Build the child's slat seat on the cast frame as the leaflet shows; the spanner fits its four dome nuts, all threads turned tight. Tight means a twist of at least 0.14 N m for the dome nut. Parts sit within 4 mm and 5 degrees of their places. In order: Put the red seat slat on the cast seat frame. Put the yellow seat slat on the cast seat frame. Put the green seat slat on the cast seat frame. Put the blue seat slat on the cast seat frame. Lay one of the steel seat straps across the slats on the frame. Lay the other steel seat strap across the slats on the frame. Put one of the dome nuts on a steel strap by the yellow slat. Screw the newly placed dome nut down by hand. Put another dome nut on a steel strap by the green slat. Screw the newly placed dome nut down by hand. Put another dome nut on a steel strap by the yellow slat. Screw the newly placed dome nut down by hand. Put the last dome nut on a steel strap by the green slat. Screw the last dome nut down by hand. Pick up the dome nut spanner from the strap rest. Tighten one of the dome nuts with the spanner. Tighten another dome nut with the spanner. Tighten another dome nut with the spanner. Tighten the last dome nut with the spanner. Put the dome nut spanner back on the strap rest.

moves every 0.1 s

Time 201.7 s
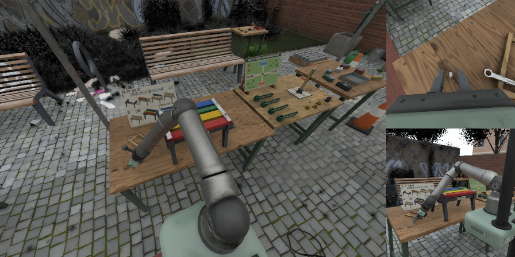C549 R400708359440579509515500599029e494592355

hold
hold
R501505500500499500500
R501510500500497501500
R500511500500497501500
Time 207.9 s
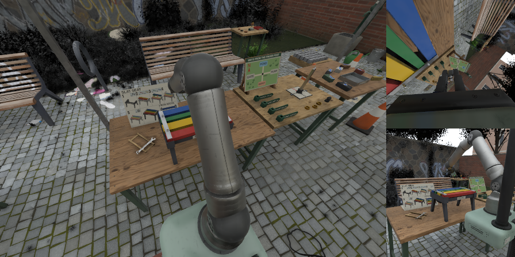C549 R515622439552553567468439573014e507541326

R543539507475492478500
R540542505475492480500
R537542503476491482500
R533539502478491485500
R525530501482493489500
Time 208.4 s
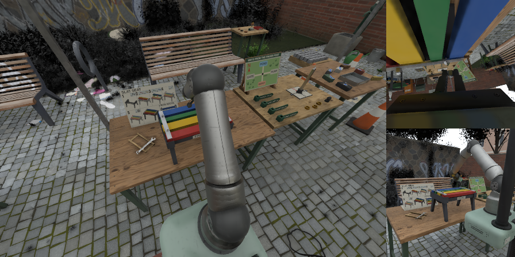C549 R535644441562560551443490581014e512553340

R517521501488495493500
R508511500494498497500
hold
R499500500500500500500
hold
R501500500
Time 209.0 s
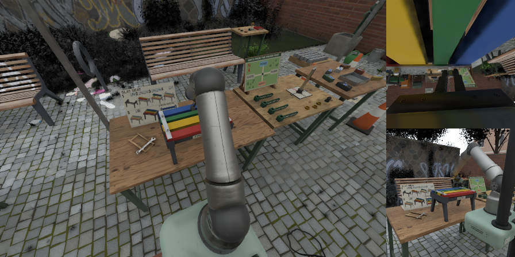C549 R538648441563562547440500580014e514556343

R506500503
R510500507
R511501508500500499500
R508502506
R504503503
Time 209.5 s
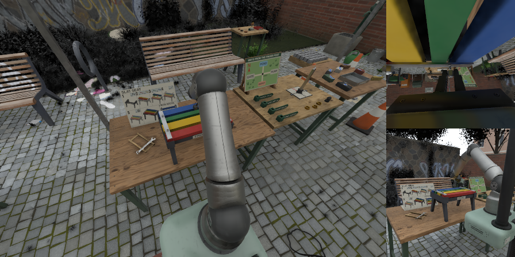C549 R543648445564561547440500580014e516558345

R502504501
R500504500
R500504500
R500503500
hold
hold
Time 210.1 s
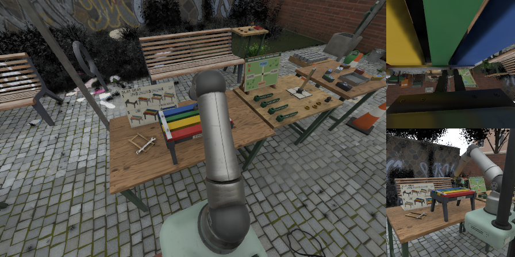C549 R543650445564561547440500580014e515559346

R500501500500499500510
Re505500500
hold
hold
R499499500497499504500
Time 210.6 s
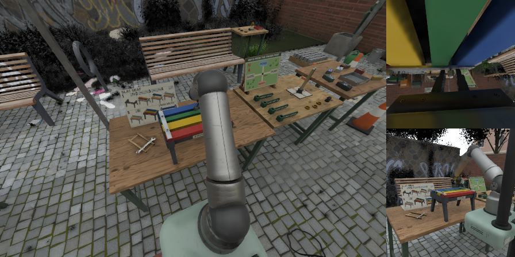C549 R543650444563561548440500580024e517559345

R500498500491497511500
R502498500486494516500
R501499501483490520500
R500499501480487521500
R501500500479485520500
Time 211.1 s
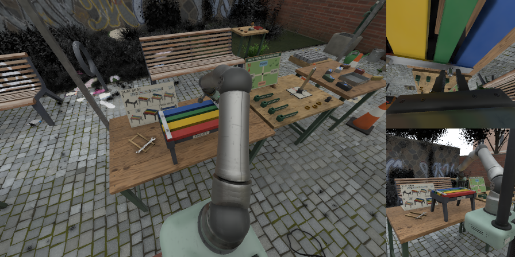C549 R543649445535587534429501570024e537558345

R500502500478483519500
R499502500477481518500
R500503500479482514500
R500504500484486509500
R499503500490491505500
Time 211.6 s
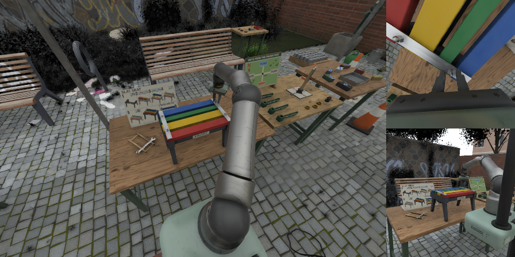C549 R543650445502600503411501545024e550577353

hold
hold
R500501499500500500500
R500501500
R500500500500500500476
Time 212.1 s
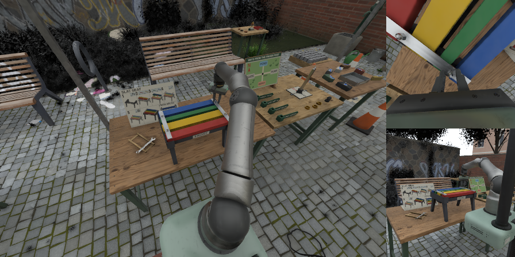C549 R543651445500600500409500542024e549581355

hold
hold
hold
R500500500500512500500
R499500500500535500500
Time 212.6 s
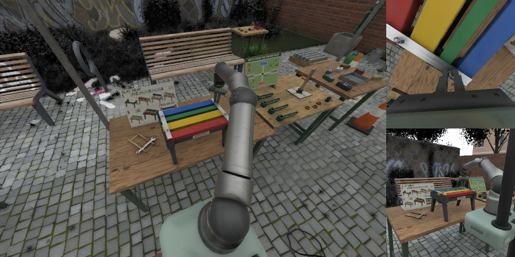C549 R543650445500600500416500555012e549580355

R499500500500550500500
R500500500500554500500
R500500500500555500500
R500500500500556500500
R500500500500555500500
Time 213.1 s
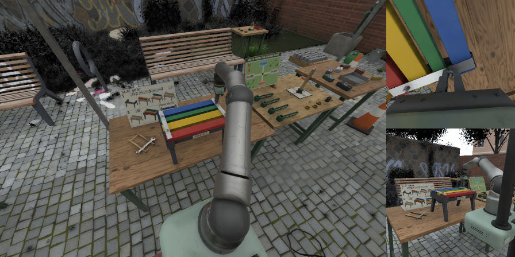C549 R543651445500600500505500600012e545579355

R500500500500555500500
R500500500500555500500e496497500
R500500500500555499500
R500500500500555500500
R499500500500556500500
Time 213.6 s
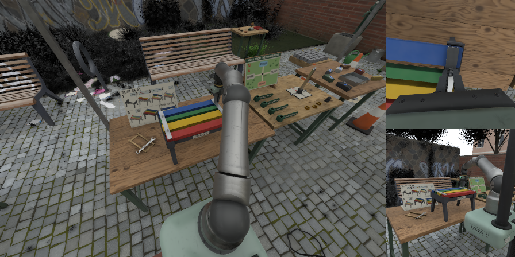C549 R543651445500600500584500555012e542577355

R500500500500556500500
R499500500500555500500
R499500499500555500500
R499500499500555500500
R499500499500555500500
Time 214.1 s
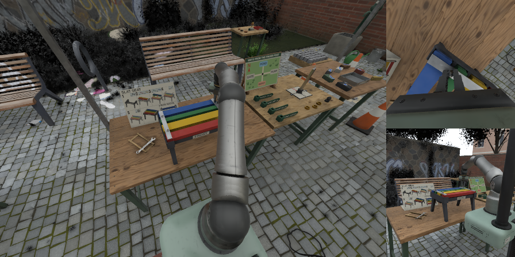C549 R543651445500600500589500454012e537576355

R499500500500555500500
R499500500500555500500
R499500500500555500500
R499500500500555500500
R499500500500555500500e496501500
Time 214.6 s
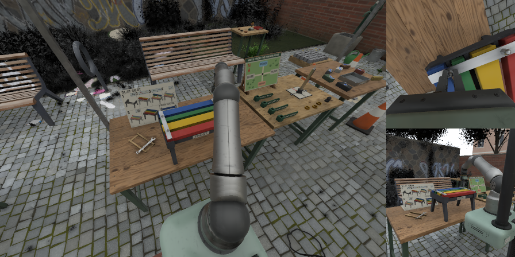C549 R543651445500600500494500400012e533577356

R499500500500555500500
R499500500500555500500
R499500500501555500500
R499500500501555500500
R499500500500555500500
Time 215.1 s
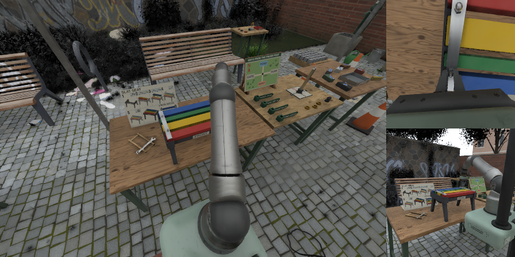C549 R543651444500600500416500446012e529577356

R499500500500555500500
R499500500500543500500
R499500500500521500500
hold
hold
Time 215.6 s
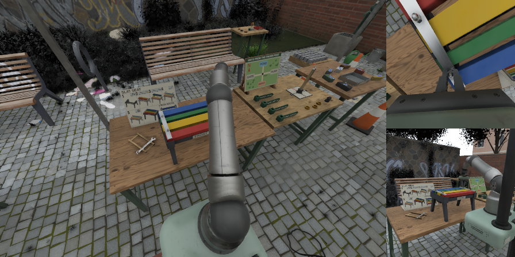C549 R543651444500600500400500504012e527578357

R499500500500499500510
R499500500500499500509
R501500500500496500500
R501500500500475500500
R501500500500453500500
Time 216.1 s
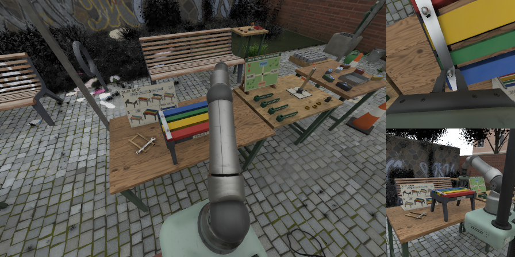C549 R543651445500600500401500488021e527578357

R500500500500443500500
R500500500500441500500
R501500500500441500500
R500500500500441500500
R500500500500441500500
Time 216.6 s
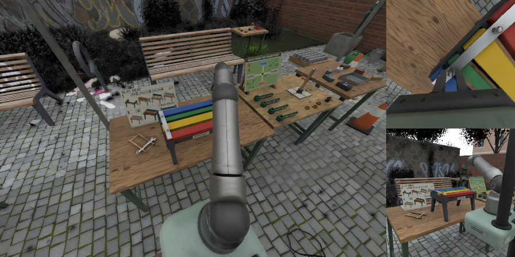C549 R543651445500600500466500406021e531576356

R500500500500441500500
R501500500500441500500
R500500500499441500500
R499500500499441500500
R500501500500441500500
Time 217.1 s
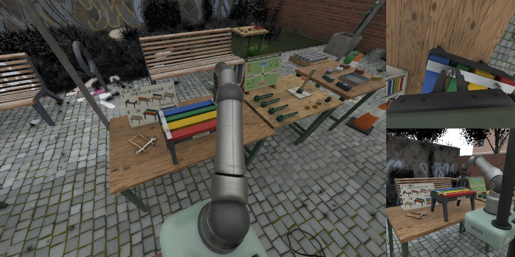C549 R543651445500600500578500437021e536577356

R500500499500441500500
R500500500500442500500e512501499
R500500500500441500500
R501500500500441500500
R500500500500441500500
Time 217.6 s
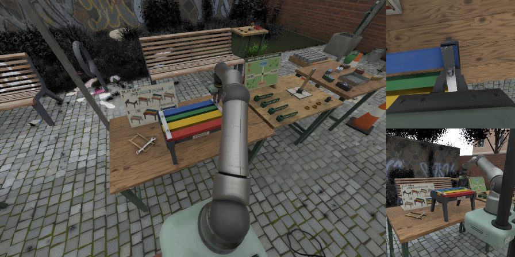C549 R543651445500600500590500543021e541577355

R500500500500441500500
R500500500500441500500
R500500500500441500500
R500500500500442500500
R500500500500442500500
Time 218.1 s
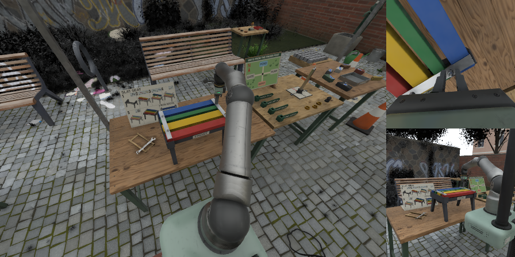C549 R543651444500600500501500600021e545578355

R499500500500441500500
R500500500500441499500
R501500500500441500500
R500500500500441500500
R500500500500441500500
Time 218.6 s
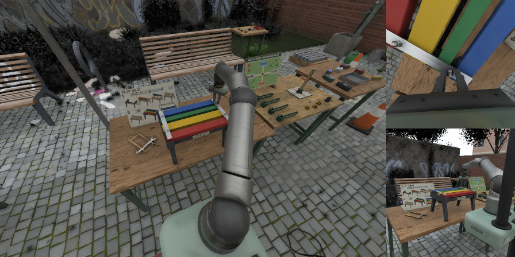C549 R543651444500600500415500553021e549580355

R500500500500446500500
R500500501500466500500e506505500
R500500500
hold
R500500500500500500500
hold
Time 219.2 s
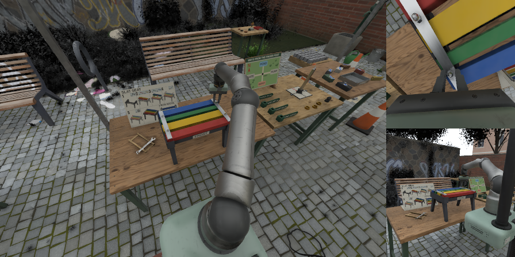C549 R543651444500600500400500504021e551582355

hold
R499500500500500500479
hold
hold
hold
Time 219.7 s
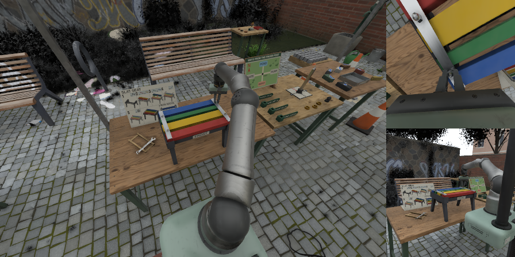C549 R543651445500600500400500504012e551582355

R499500500500504500500
R499500500500525500500
R499500500500547500500
R499500500500557500500
R499500500500560500500
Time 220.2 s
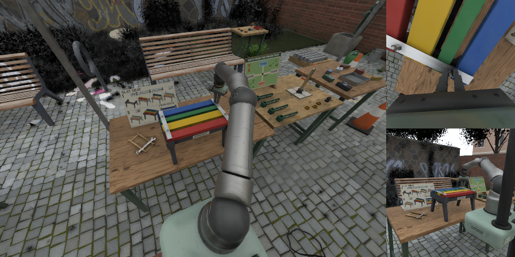C549 R543651445500600500426500568012e549580355

R499500500500559500500
R500500500500559500500
R500500500500559500500
R500500500500559500500
R499500500500559500500
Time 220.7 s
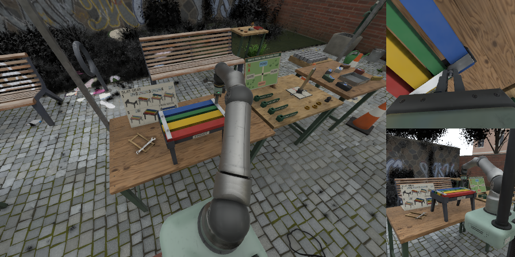C549 R543651445500600500518500598012e545578355

R499500500500559500500
R500500500500558500500
R500500500500558500500e495498500
R500500500500559500500
R499500500500559500500
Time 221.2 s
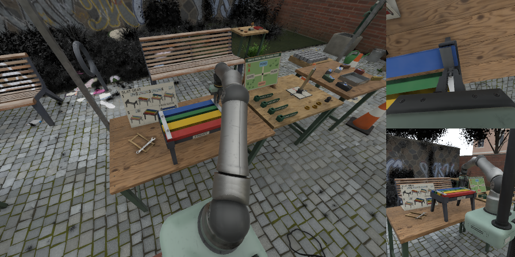C549 R543651445500600500599500515012e541577355

R499500500500559500500
R499500500500559500500
R499500500500559500500
R499500500500559500500
R499500500500559500500
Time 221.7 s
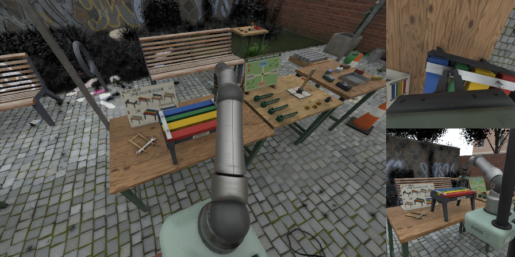C549 R543651445500600500556500417012e536577356

R499500500500558500500
R499500500500558500500
R499500500500559500500
R499500500500559500500
R499500500500559500500
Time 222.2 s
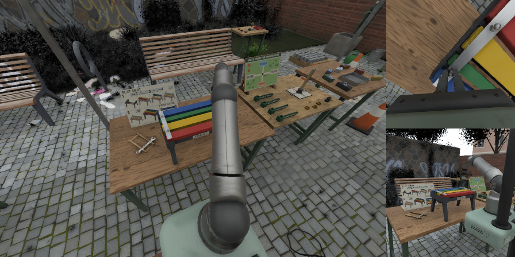C549 R543651445500600500450500413012e531577356

R499500500500559500500
R499500500500559500500e496501500
R499500500500559500500
R499500500500555500500
R499500500500534500500
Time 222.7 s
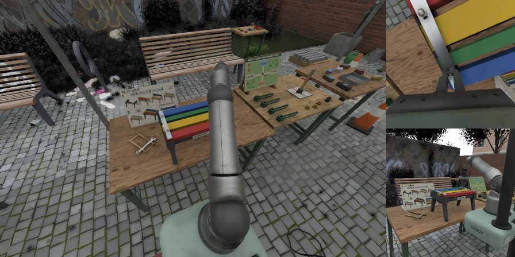C549 R543651445500600500400500500012e527578357

hold
hold
R499500500500500500500
hold
hold
R499500500500499500510
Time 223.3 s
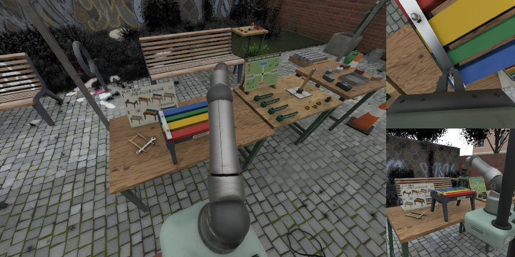C549 R543651445500600500400500505012e527578357

R499500500500499500509
hold
R501500500
R501500500500496500500
R501500500500475500500
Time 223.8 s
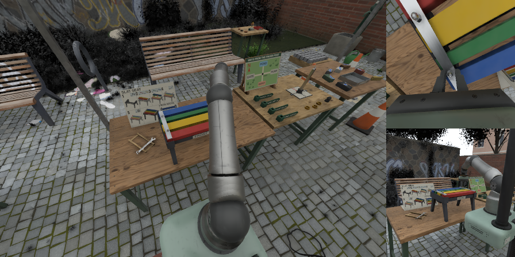C549 R543651445500600500400500503021e527578357

R501500500500453500500
R500500500500443500500
R500500500500441500500
R500500500500441500500
R500500500500441500500
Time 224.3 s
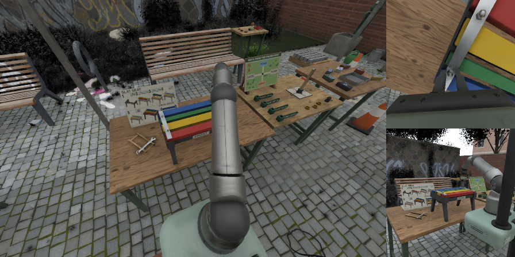C549 R543651445500600500437500422021e531577356

R500500500500441500500
R500500500500441500500
R500500500500442500500
R500500500499442500500
R500500500499441500500
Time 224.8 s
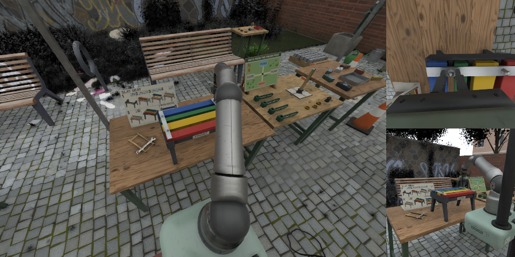C549 R543651445500600500552500415021e535577356

R500500500500441500500
R500500499500441500500
R500500500500441500500
R500501500500441500500
R501500500500441500500
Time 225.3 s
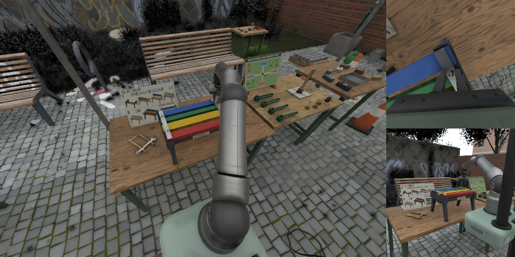C549 R543651444500600500599500511021e540577355

R500500500499441500500e511505499
R500500500499442500500
R500500500500441500500
R500500500500441500500
R500500500500441500500
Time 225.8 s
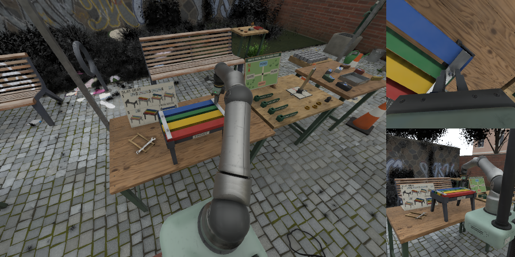C549 R543651445500600500533500594021e544579355

R500500500500442500500
R500500500500441500500
R500501500500441500500
R500500500500441500500
R500499500500441500500
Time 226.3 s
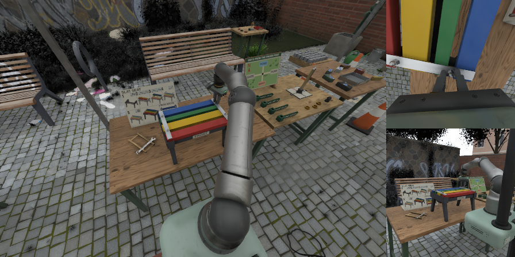C549 R543651444500600500430500571021e548580355

R500500500500441500500
R501501500500446500500
R500500500500466500500
hold
hold
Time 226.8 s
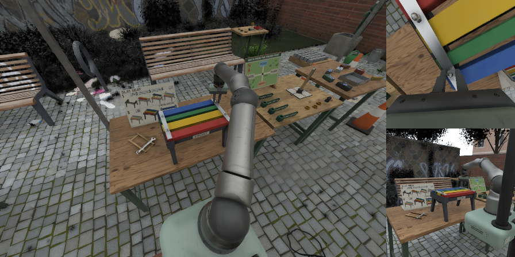C549 R543651444500600500400500504021e550581355

R500500500500500500500
hold
R500500500500500500479
hold
hold
hold
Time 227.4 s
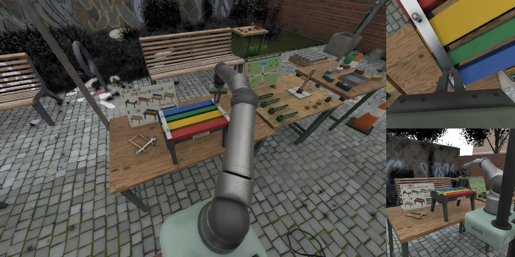C549 R543651444501600500400501504012e550581355

R499500500500504500500
R499500500500525500500e500501500
R499500500500547500500
R500500500500557500500
R500500500500559500500
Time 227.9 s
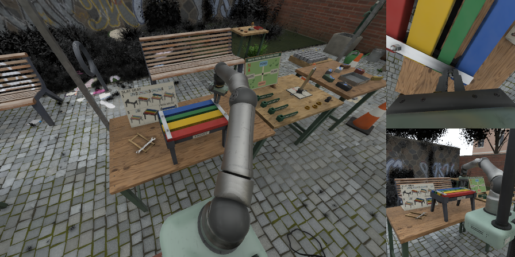C549 R543651444500600500426500568012e549581355

R500500500500559500500
R500500500500559500500
R500500500500559500500
R500500500500559500500
R500500500500559500500
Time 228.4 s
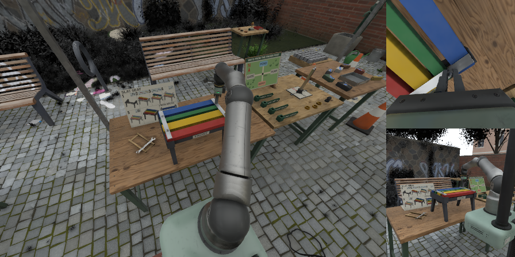C549 R543651445500600500529500596012e545579355

R500500500500558499500
R500500500500558499500
R500500500500559500500
R500500499500559500500
R500500499500559500500
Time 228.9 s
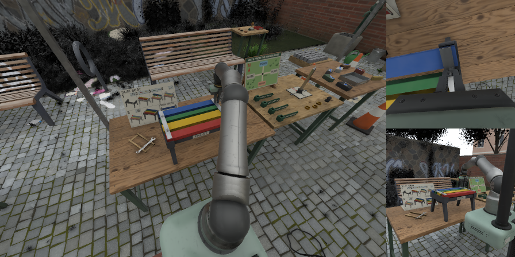C549 R543651445500600500599500515012e540577355

R499500499500559500500e495498500
R499500499500559500500
R499500499500559500500
R499500499500558500500
R499500499500558500500
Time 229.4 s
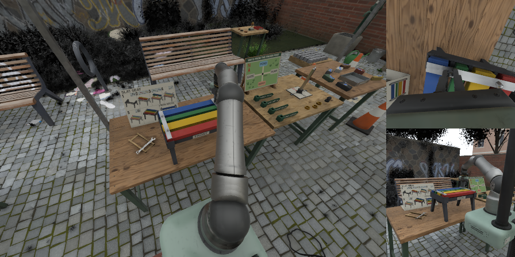C549 R543651445501600500557500418012e536576356

R499500499500559500500
R499500500500559500500
R499500500500559500500
R499500500500559500500
R499500500501558500500
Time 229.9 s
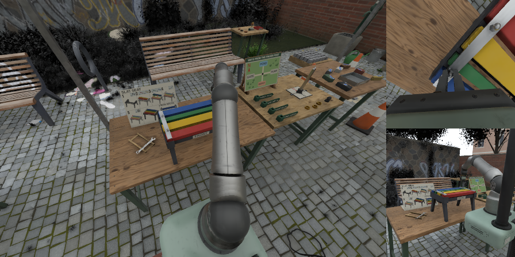C549 R543651445500600500450500413012e531577356

R499500500501558500500
R499500500500559500500
R499500500500559500500
R499500500500555500500
R499500500500534500500
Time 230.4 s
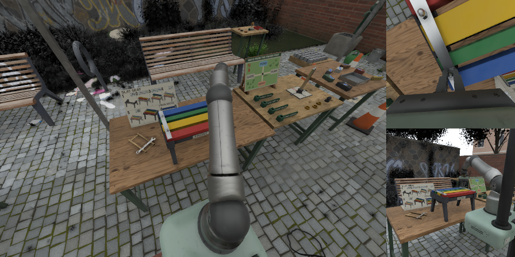C549 R543652444500600500400500500012e527578357

hold
hold
R499500500500500500500
hold
hold
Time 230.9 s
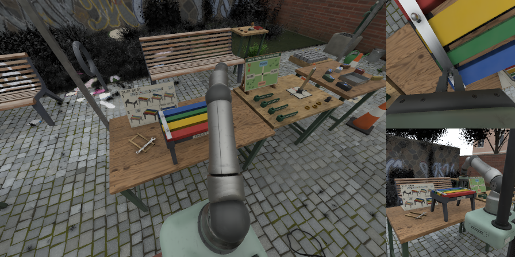C549 R543652444500600500400500505012e526578357

R499500500500499500510
R499500500500499500509
R500500500
hold
R501500500500496500500
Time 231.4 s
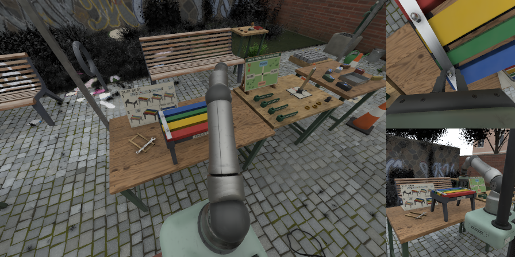C549 R543651445500600500400500503021e526578357

R500500500500475500500
R500500500500453500500
R501500500500443500500
R500500500500441500500
R500500500500441500500e512497498
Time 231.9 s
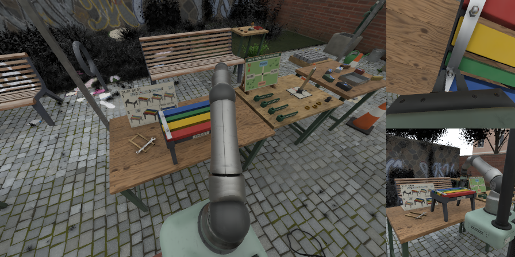C549 R543652444500600500437500422021e529577356

R500500500500441500500
R501500500500441500500
R499500500500442500500
R500500500499442500500
R500500500499441500500
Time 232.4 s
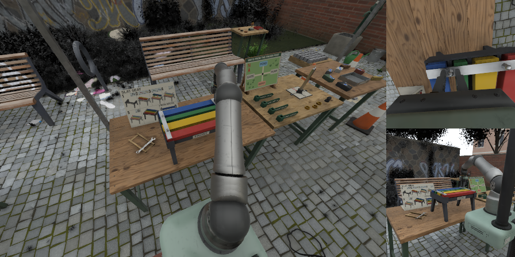C549 R543651445501600500543500410021e535576356

R500501500500441500500
R500500500500441501500
R500499500500441500500
R500500500500441500500
R500500500500441500500
